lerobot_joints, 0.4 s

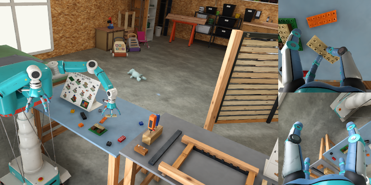R joints 96 45 -51 87 102 -115 -23, 459 -155 422, 0 0 -100, 0 100 0, 126, tips 0 -73 123, 72 0 123, 0 72 123, -72 0 123. L joints 85 63 -113 69 -65 57 148, 532 451 92, 1 -1 -100, -71 71 -1, 18, tips 0 15 123, 75 0 121, 0 -16 123, -75 0 122. Torso joints 433. Base. Camera 1495 -794 1129, -44 77 -45, 84 54 10
{"right_j1.pos": 96.4, "right_j2.pos": 45.2, "right_j3.pos": -51.5, "right_j4.pos": 87.3, "right_j5.pos": 101.9, "right_j6.pos": -115.3, "right_j7.pos": -22.8, "right_grip.pos": 100, "right_thumb_x.pos": 0.0, "right_thumb_y.pos": -72.6, "right_thumb_z.pos": 123.2, "right_index_x.pos": 72.4, "right_index_y.pos": 0.0, "right_index_z.pos": 123.3, "right_middle_x.pos": 0.0, "right_middle_y.pos": 72.4, "right_middle_z.pos": 123.3, "right_ring_x.pos": -72.4, "right_ring_y.pos": 0.0, "right_ring_z.pos": 123.3, "left_j1.pos": 85.0, "left_j2.pos": 63.3, "left_j3.pos": -112.9, "left_j4.pos": 68.9, "left_j5.pos": -64.7, "left_j6.pos": 56.9, "left_j7.pos": 147.9, "left_grip.pos": 15, "left_thumb_x.pos": 0.0, "left_thumb_y.pos": 15.3, "left_thumb_z.pos": 123.0, "left_index_x.pos": 75.0, "left_index_y.pos": 0.0, "left_index_z.pos": 121.5, "left_middle_x.pos": 0.0, "left_middle_y.pos": -16.4, "left_middle_z.pos": 122.9, "left_ring_x.pos": -75.2, "left_ring_y.pos": 0.0, "left_ring_z.pos": 121.6, "t1.pos": 432.6, "forward.pos": 0.0, "left.pos": 0.0, "turn_left.pos": 0.0}

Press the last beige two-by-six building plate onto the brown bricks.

{"right_j1.pos": 96.4, "right_j2.pos": 45.1, "right_j3.pos": -51.5, "right_j4.pos": 87.3, "right_j5.pos": 101.9, "right_j6.pos": -115.3, "right_j7.pos": -22.8, "right_grip.pos": 100, "right_thumb_x.pos": 0.0, "right_thumb_y.pos": -72.5, "right_thumb_z.pos": 123.2, "right_index_x.pos": 72.3, "right_index_y.pos": 0.0, "right_index_z.pos": 123.3, "right_middle_x.pos": 0.0, "right_middle_y.pos": 72.3, "right_middle_z.pos": 123.3, "right_ring_x.pos": -72.3, "right_ring_y.pos": 0.0, "right_ring_z.pos": 123.3, "left_j1.pos": 86.2, "left_j2.pos": 61.8, "left_j3.pos": -112.8, "left_j4.pos": 73.8, "left_j5.pos": -67.6, "left_j6.pos": 55.9, "left_j7.pos": 144.9, "left_grip.pos": 3, "left_thumb_x.pos": 0.0, "left_thumb_y.pos": 6.6, "left_thumb_z.pos": 118.6, "left_index_x.pos": 75.7, "left_index_y.pos": 0.0, "left_index_z.pos": 121.4, "left_middle_x.pos": 0.0, "left_middle_y.pos": -2.9, "left_middle_z.pos": 116.2, "left_ring_x.pos": -74.9, "left_ring_y.pos": 0.0, "left_ring_z.pos": 121.7, "t1.pos": 432.6, "forward.pos": -0.2, "left.pos": 0.0, "turn_left.pos": 0.0}
